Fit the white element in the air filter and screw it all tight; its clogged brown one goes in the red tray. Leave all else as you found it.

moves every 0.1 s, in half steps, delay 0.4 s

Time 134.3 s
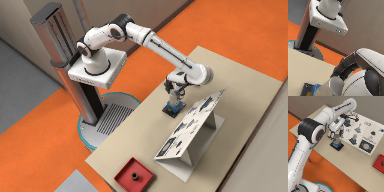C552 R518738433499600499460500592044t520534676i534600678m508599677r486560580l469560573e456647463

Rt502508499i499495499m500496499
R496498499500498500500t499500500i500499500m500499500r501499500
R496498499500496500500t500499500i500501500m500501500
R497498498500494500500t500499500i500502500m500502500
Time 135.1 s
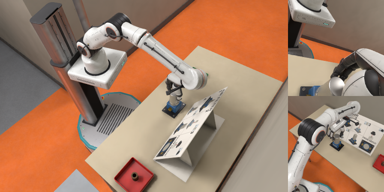C552 R518738433500600500467500594048t519532676i534602678m508601678r487560580l469560573e455647463

R501498503499398502500t500498500r500500501l500500501
R498498503499394502500r499500505l500500504
R498498503499392502500t501499500m501501500r499499505l501497507
R498498503499390502500t501499500i500501500r500498509l502495506
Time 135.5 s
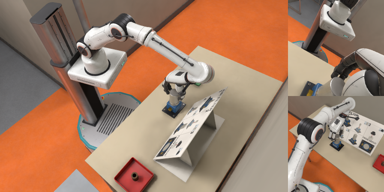C552 R518738433501600500427501568054t520529676i534605678m508604678r487560580l469560573e459649466

R499498502499390502500r500498507l501498506
R499496502497392501500r500499507l501499505
R496496502497392501500r500500503l500500503
R496496502500394500500r500500502l500500502
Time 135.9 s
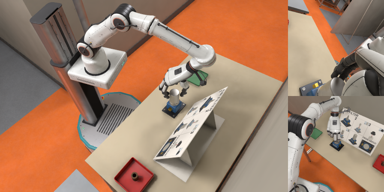C552 R518738433501600501401501484055t521528676i534605678m509605678r486558586l469556579e459641480

R496496502500394500500r500500501
R496496502498394499500
R496496502499398497500
R496498502501402498500
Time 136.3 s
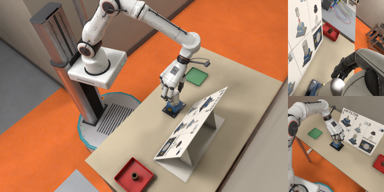C552 R518738433500600501435501424056t521528676i534606678m509606678r486557593l470555584e449630489

R494498501502408497500m500499500
R496496502501430496500t501506500i500494500m500494500
R497494501499466494500t501510500i500489500m500490500
R497496501499492497500t501504500i500499500m500498500
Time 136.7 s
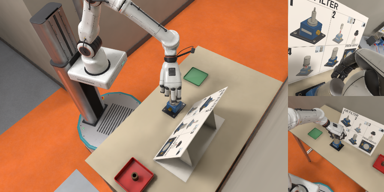C552 R518738433498600501508501400056t521528676i534606678m509606678r486557593l469556584e431620494

R497498501501506498500t501509498i499498499m499498498r500500497l501500497
R497500501500532500500t501515496i499495498m499495497r500500496l501501496
R500498500498566499500t501514497i499493499r500500496
R501498498497590501500t501514498i499492499m500493499r500500496l501501496
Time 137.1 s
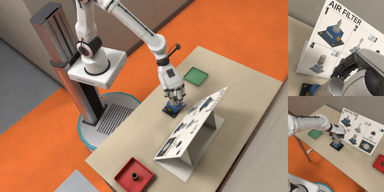C552 R518737434499600500547500412047t521532677i534600678m509600678r486557593l469556584e420616496

R501498498499598502500r500500496
R501498498499600502500t501515497r500501496l501501497
R501498498499604502500t501516497r499501496l500501497
R501500498499608502500
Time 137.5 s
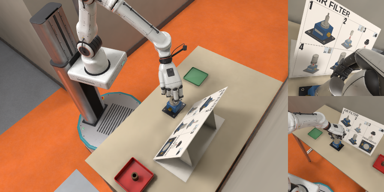C552 R518738434500600500506500400045t521533676i533600678m508599677r486557588l470557580e428619495

R501500498501608503500m500495498r499501496l500501497
R499500497501606503500
R501500496502608501500t504515497l500501497
R499500497502610501500m500494498r500502498
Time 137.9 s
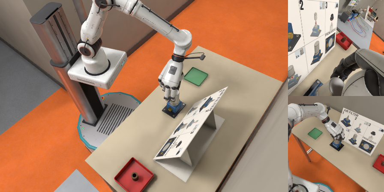C552 R518738434501600500442500419045t520533676i533600678m509599678r486558584l470558576e442625492

R498500496503610499500
R498500496501608498500
R498500496501604498500
R498500496501604498500
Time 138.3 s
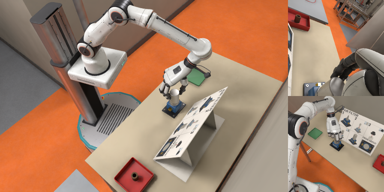C552 R518738434500600499401500486045t520534676i533600678m509600678r486559581l469559573e458639482

R496500495501602498500
R495500497501596498500
R497498498502564497500
R497498498502530497500
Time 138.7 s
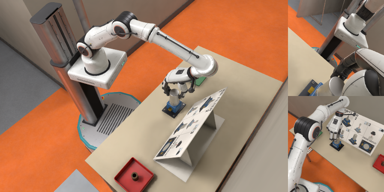C552 R518738433500600499421500561045t521534676i534601678m509600678r486560580l469559572e462650470

hold
hold
R496498499499498497500t502513497r500501499
R496498499499496497500t501506499i500497499m500497499r500501500
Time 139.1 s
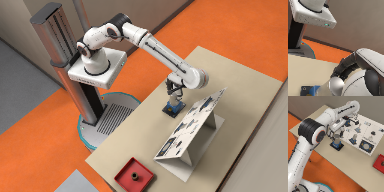C552 R518738433498600499467500594045t521534676i533601678m509600677r486560580l469559572e456647463

R496500499501496498500t500499500i500501500m500501500r500499500
R498500499500490500500r500499500
R498498499500458500500t500499500i500502500m500502500
R499498502500424500500t500498500i500502500m500502500
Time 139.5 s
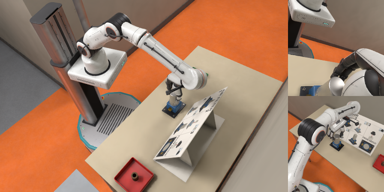C552 R518738433500600500467500595045t521534676i533601678m508600677r486561579l469559572e455646463

R501500503500406500500t500496500i500504500m500503500
R501500503499398502500i500502500m500503500
R501500503499396502500t500497500m500501500r500499502l500499502
R498498503499394502500r500498508l501497507
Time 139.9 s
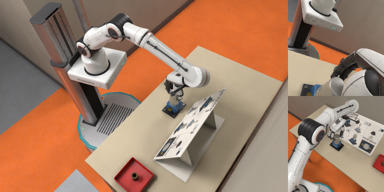C552 R518738433501600500447500585049t521532676i534603678m508603678r486560580l469559572e456648464

R496498502498392503500t501499500m501500500r500498507l501498505
R498496503498390503500l501498508
R499496502499390502500r500500503
R497496501499390502500r500500503l501499505
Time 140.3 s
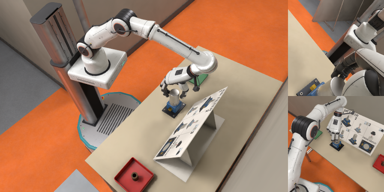C552 R518738433502600501403502526055t521528676i534605678m508605678r486559581l469558573e462648472

R496496502498392499500r500500503
R498496503498392499500r500500503l500500502
R496496502498396499500r500500503l500500501
R496498502499398497500r500500503
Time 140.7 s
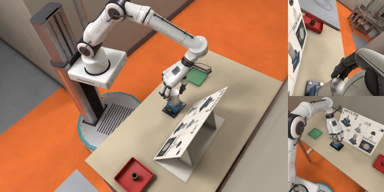C552 R518738433500600501421501439056t521528676i534605678m509605678r486557589l470555583e452633487

R496498502501400498500
R496498502501404498500
R496498502501414496500t500503500i500497500m500497500
R494496501501448496500t500508500i500491500m500491500
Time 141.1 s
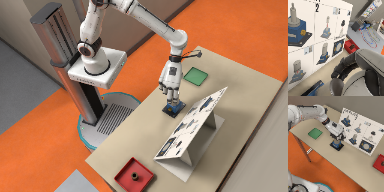C552 R518738433499600501479500402056t521528676i534605678m509605678r486557593l470555585e438623493

R497496501501482496500t500504500i500498500m499498500
R499498502499500497500t501516497i499493498m499494498r499500497l501501497
R499498502498516499500t502530492i498487496m499489495r500500496l501501496
R500498500500550500500t504538488i498482495m500484494r500500496
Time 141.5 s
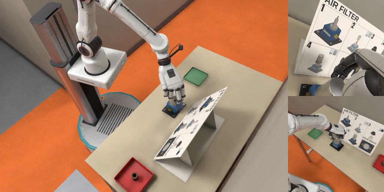C552 R518738433499600500544501410052t522530676i534604678m509604678r486557594l470555585e422617495

R501496498500582500500t504536489i498482496r500500496l501501496
R501496498498596499500t504537489i498481496m500483495r500500496
R502496497497600501500r500501496l501501497
R502496497499602502500t505538488r500501496l500501497
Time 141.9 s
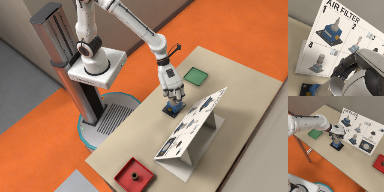C552 R518738434500600500532501405043t521535676i534600677m509599677r486557590l470556581e423617496

R502498497501604503500r499501496l500501497
R501498496501606503500t506537489i497483496m499485495r499501496l500501497
R501498496499606502500t507536489i497484496r499501497l500501497
R499498497499610502500
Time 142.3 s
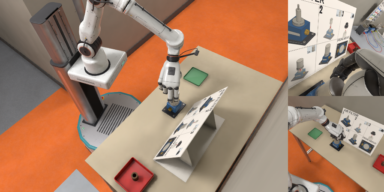C552 R518738434501600500459500409043t520534676i534599678m509598677r486558585l470558577e440624493

R499498497502612501500t507534490m500486495r500502498l500501498
R499498494503612499500t506533490
R498498496501610498500r500502499
R498498496500606500500
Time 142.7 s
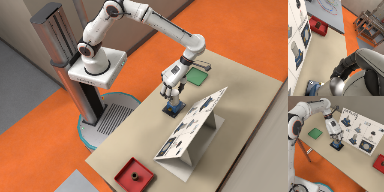C552 R518738434501600499410500457043t520534676i534599678m508599677r486559581l469559573e453634486

R498498496503604499500
R498498496503596499500
R497498498501578498500
R497498501502564497500t510532491m499484495
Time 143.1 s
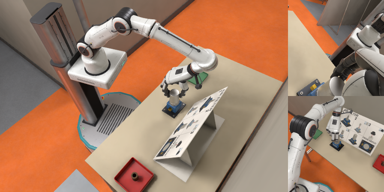C552 R518738433500600498412500547043t520535676i534599678m508599677r486561579l469560572e462649471

R499498502502550497500t516531491m499482494
R497498498501536498500
Rt519530492m500487496
hold
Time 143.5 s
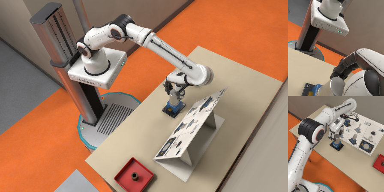C552 R518738433498600499449500586042t512536675i535599678m509601678r486561579l469560572e459650465

R495498497499504497500t521529493i497485496m499488496
Rt522528493m499489496
Rt523527493
Rt514517497i498491498m500493498
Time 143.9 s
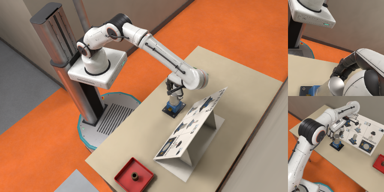C552 R518738433499600500466500594040t512536675i535599678m509598677r486561579l469560572e455647463

R494498498500502500500t501503500i499498500m500499500
R493498500500500500500t498500500i500501500m500501500
R494498498500498500500t499499500m500501500
R496490499i500502500m500502500
R498468499t501499500i500503500m500502500
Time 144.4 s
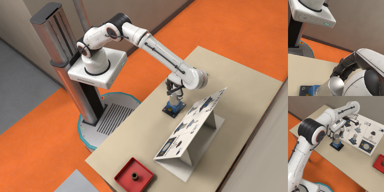C552 R519738433500600500466500594042t513535676i535600678m508598677r486561579l469560572e455647463

R498446499499496497500t504493500i500507500m501508500r500499502l501498503
R497436501496488495500t508486500i499511500m501513500r500499505l500498505
R495438504494482494500t508487501i499511500m501514500r500498505l501497508
R490438508494476491500i499506500m500507500r500498509l500499505
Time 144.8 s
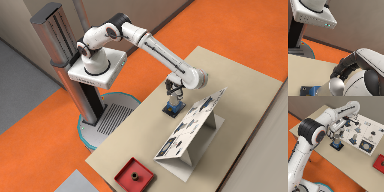C552 R518737433500600500465500594047t511532676i535601678m508601678r486561580l469560572e455647463

R481442511492470490500m500501500l500500504
R469450518491468492500t501500500r500499507l500500502
R460460524491468492500t501500500r500500503l501500502
R452470528488468492500r500500502l501500502
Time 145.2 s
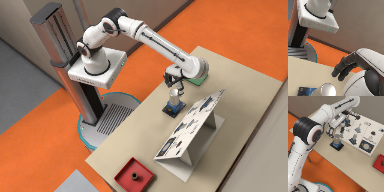C552 R517722433506600497453506588075t520518677i534614678m509616678r486558587l469557579e451640468

R446476531488470492500t501500500l501500502
R445480533487470494500l500499502
R445482533487470494500
R447482532489470495500l501499501
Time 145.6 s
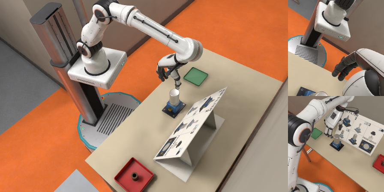C552 R511714437514599492436515576075t521518677i534614678m509615678r486557593l469557582e444631475

R454486527489474498500
R473492516
R492498504499498502500
hold
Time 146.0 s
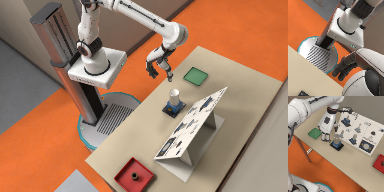C552 R499709444524596486421528555075t521518677i534614678m509615678r486557594l469556584e426619490

hold
hold
hold
hold
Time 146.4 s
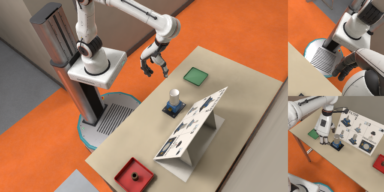C552 R496708446526595484419530549075t521518677i534614678m509615678r486557594l470555584e421617493

hold
hold
hold
hold
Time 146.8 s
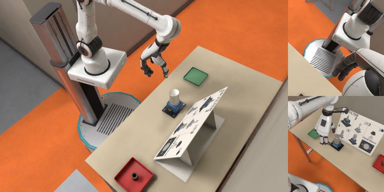C552 R496708446525596484418530550075t521518677i534614678m509615678r486557594l470555584e422617493

hold
hold
hold
hold
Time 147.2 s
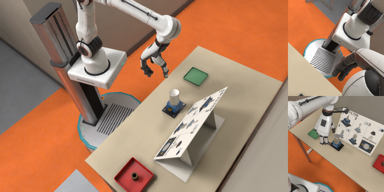C552 R496708446525596485418530550075t521518677i534614678m509615678r486557594l470555584e422617493

hold
hold
hold
hold
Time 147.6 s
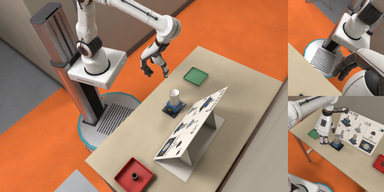C552 R496708446525596485418530550075t521518677i534614678m509615678r486557594l470555584e422617493

done
